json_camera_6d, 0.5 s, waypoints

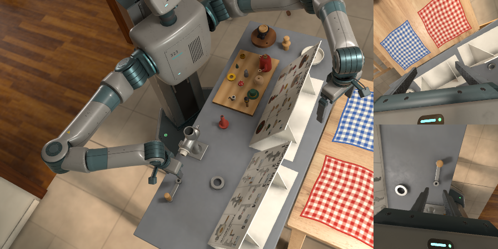R -50 195 1518, 23 38 89, -87 -32 37, 46. L 509 -62 1297, 19 46 87, -76 63 -17, 128. Base. Camera 2275, -19 -46 -86
{"right": {"position": [-0.050, 0.195, 1.518], "rotation": [-0.426, 0.866, -0.262, -0.874, -0.319, 0.365], "gripper": 0.046}, "left": {"position": [0.509, -0.062, 1.297], "rotation": [0.618, 0.628, -0.472, -0.762, 0.626, -0.166], "gripper": 0.128}, "base": [0.000, 0.000, 0.000]}

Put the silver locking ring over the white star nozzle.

{"right": {"position": [-0.035, 0.237, 1.592], "rotation": [-0.440, 0.828, -0.347, -0.877, -0.315, 0.362], "gripper": 0.046}, "left": {"position": [0.509, -0.062, 1.297], "rotation": [0.618, 0.628, -0.473, -0.763, 0.625, -0.167], "gripper": 0.128}, "base": [0.000, 0.000, 0.000]}
